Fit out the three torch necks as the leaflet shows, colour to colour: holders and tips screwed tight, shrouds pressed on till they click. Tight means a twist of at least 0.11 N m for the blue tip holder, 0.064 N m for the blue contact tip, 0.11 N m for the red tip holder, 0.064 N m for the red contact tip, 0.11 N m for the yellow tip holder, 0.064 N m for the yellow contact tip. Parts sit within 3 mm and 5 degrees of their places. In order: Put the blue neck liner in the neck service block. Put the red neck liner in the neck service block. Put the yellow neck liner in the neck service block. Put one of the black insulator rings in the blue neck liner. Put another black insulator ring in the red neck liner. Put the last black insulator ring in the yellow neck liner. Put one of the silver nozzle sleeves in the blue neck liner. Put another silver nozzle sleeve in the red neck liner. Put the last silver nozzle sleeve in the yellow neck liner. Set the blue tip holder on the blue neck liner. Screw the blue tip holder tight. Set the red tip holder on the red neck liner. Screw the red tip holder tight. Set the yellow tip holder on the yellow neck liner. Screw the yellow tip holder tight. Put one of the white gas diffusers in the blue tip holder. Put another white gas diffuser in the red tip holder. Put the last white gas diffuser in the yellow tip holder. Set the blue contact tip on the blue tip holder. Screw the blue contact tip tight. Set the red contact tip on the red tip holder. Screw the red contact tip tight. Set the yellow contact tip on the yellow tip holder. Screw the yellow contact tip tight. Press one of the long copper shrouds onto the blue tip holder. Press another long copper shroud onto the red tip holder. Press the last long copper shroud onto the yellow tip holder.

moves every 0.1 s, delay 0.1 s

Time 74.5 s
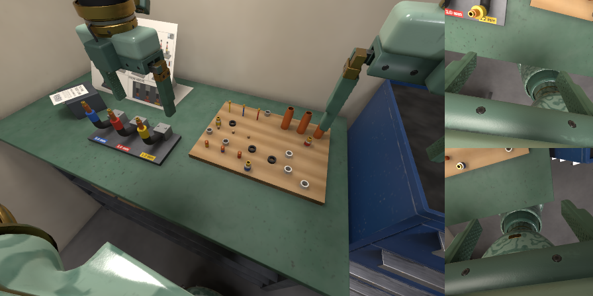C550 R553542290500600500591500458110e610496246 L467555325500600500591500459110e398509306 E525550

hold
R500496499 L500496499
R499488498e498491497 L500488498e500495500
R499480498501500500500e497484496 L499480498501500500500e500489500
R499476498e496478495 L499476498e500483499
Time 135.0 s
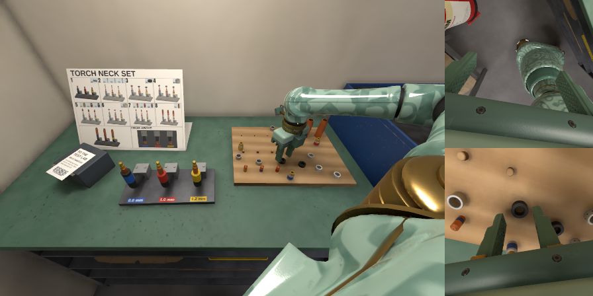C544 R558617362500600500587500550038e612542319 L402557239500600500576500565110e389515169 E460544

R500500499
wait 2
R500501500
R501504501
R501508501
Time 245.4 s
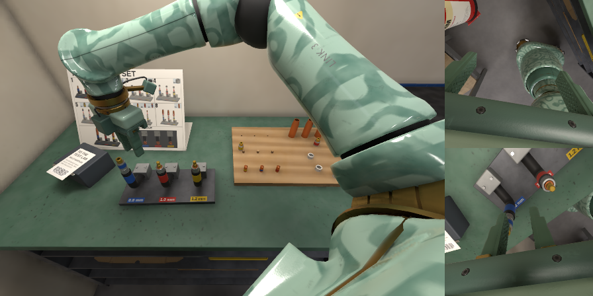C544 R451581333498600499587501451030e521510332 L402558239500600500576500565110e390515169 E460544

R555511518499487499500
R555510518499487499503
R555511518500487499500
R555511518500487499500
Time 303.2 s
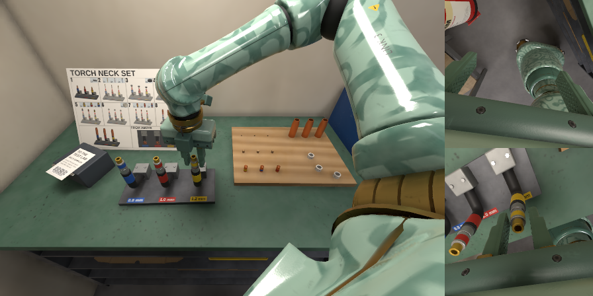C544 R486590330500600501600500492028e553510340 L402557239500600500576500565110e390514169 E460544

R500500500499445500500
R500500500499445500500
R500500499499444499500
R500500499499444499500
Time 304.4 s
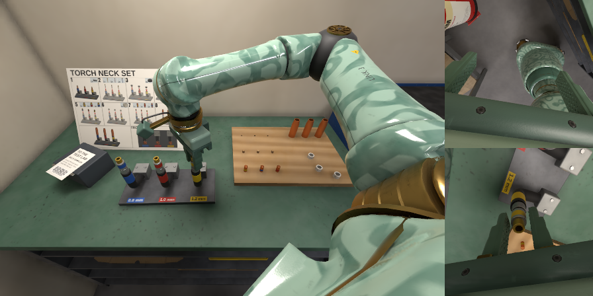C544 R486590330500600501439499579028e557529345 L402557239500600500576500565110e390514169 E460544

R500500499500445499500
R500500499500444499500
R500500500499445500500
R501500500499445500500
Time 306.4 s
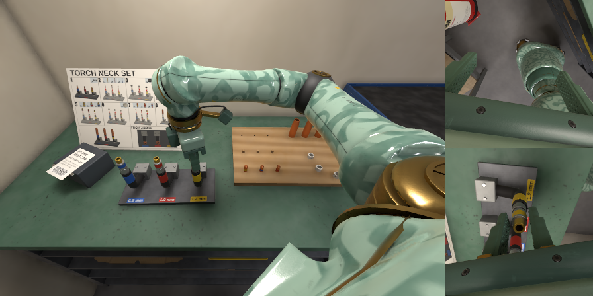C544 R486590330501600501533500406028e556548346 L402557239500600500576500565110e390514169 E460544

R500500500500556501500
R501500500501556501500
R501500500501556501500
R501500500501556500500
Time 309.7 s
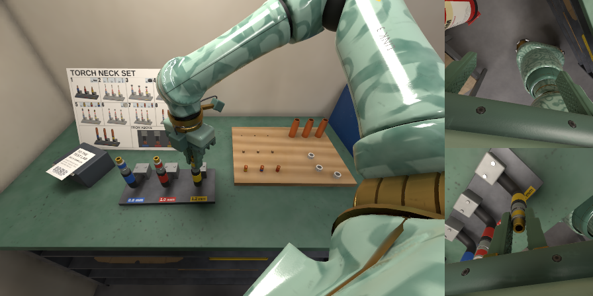C544 R486590330500600500582500443018e552505338 L402557239500600500576500565110e390514169 E460544

R501500500500500500500
hold
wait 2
R501499500500475499510
R502499500500453499500
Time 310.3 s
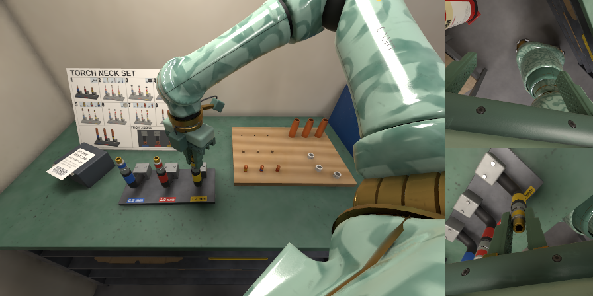C544 R486590330500600500582500442018e552505338 L402557239500600500576500565110e390514169 E460544

R501500500499444500500
R500500499499444500500
R500500500500444499500
R500500500500444499500
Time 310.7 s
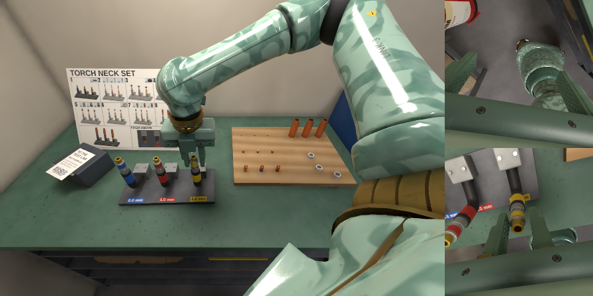C544 R486590330500600500599500511028e554512341 L402557239500600500576500565110e389514169 E460544

R500500500499445499500
R500499499499445499500
R500499499499445500500
R500500499499444500500
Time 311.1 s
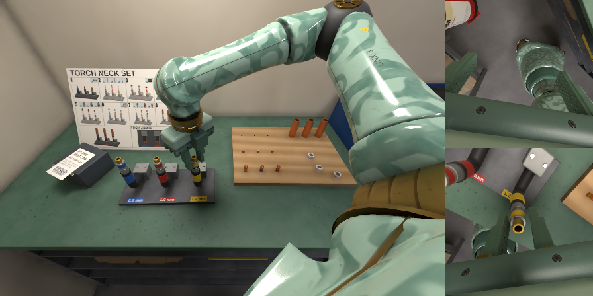C544 R486590330501600501561499579028e555519343 L402557239500600500576500565110e390514169 E460544

R501500500500445499500
R501500500500445499500
R500500500499444499500
R500500500499444499500
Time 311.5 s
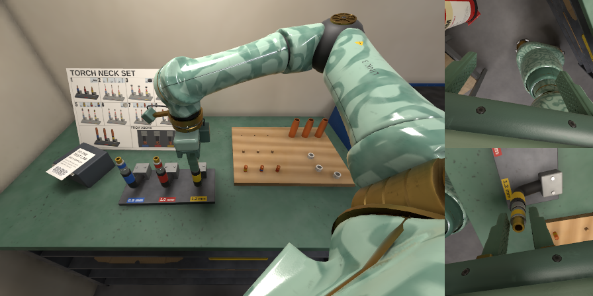C544 R486590330500600501485499599028e556525345 L402557239500600500576500565110e390514169 E460544

R500500500499444500500
R500500499499445500500
R500499499500445500500
R500499500500445499500
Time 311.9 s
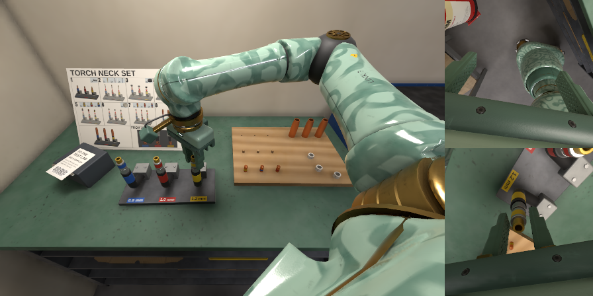C544 R486590330500600500418500558028e557531345 L402557239500600500576500565110e390514169 E460544

R500500500500444499500
R500500499499444499500
R501500500499445500500
R501500500499444500500
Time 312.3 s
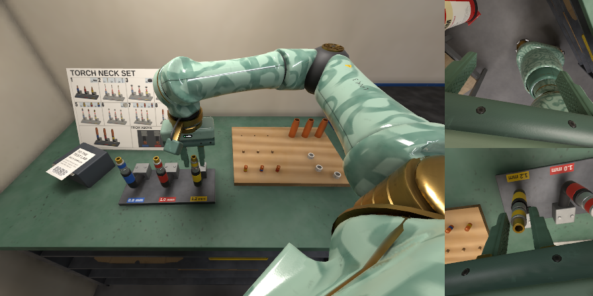C544 R486590330500600501402500481028e557536346 L402557239500600500576500565110e390514169 E460544

R500500500500444499500
R500500499500445499500
R500500499499445499500
R500499500499445500500
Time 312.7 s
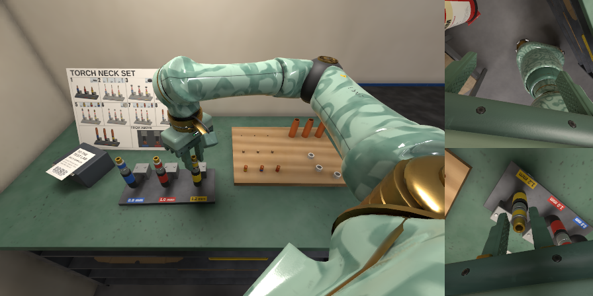C544 R486590330500600501437501422028e556542346 L402557239500600500576500565110e389514169 E460544

R500499500500444500500
R501500500500444499500
R500500499499444499500
R500500500499448499500
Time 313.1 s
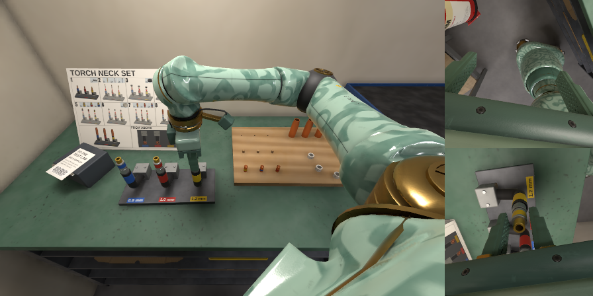C544 R486590330500600501513501401028e556548346 L402557239500600500576500565110e390514169 E460544

R500500500500465500500
R500500500500488500472
R500499499500518500500
R501499499500542500500
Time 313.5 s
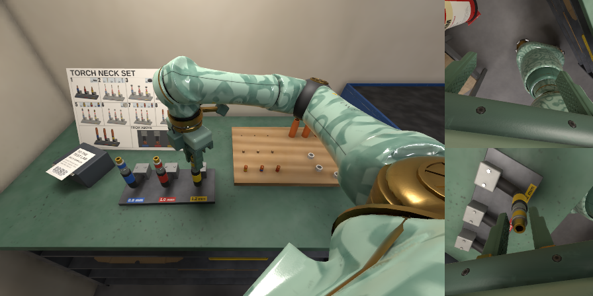C544 R486590330500600501567500426027e555552345 L402557239500600500576500565110e390514169 E460544

R500499500501554501500
R500499500501557501500
R501499500501556501500
R501499500501556501500
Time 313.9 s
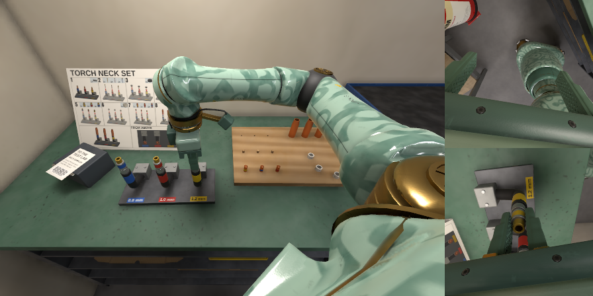C544 R486590330500600500505500400019e556546346 L402557239500600500576500565110e389514169 E460544

R501499500501556500500
R501499500501555500500
R501499500502555500500
R501499500502556500500
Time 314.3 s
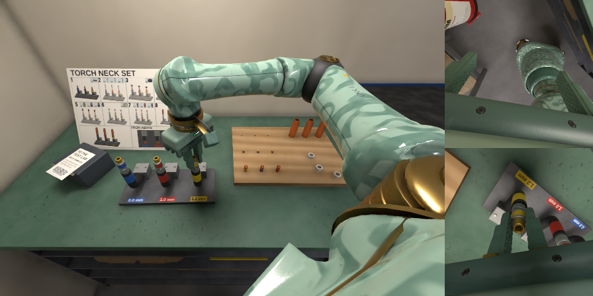C544 R486590330500600500439500421019e557540346 L402557239500600500576500565110e390514169 E460544

R501499500501556500500
R501499500501556500500
R501499500501555500500
R501499500501555500500
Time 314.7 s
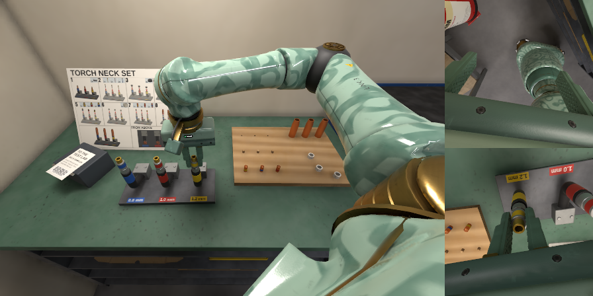C544 R486590330500600500400500501019e557535346 L402557239500600500576500565110e390514169 E460544

R501499500501556500500
R501499500501556501500
R501499500501556501500
R501499500501556500500
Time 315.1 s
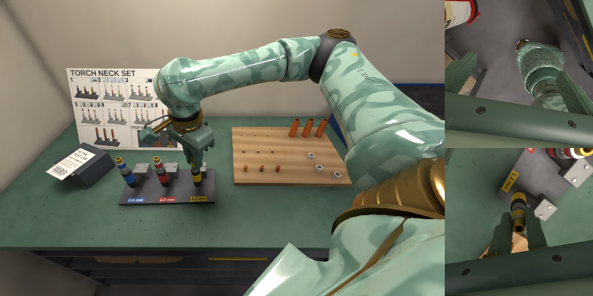C544 R486590330500600501431499573019e557529345 L402557239500600500576500565110e390514169 E460544

R501499500501555500500
R501499500501555500500
R501499500501556500500
R501499500502556501500
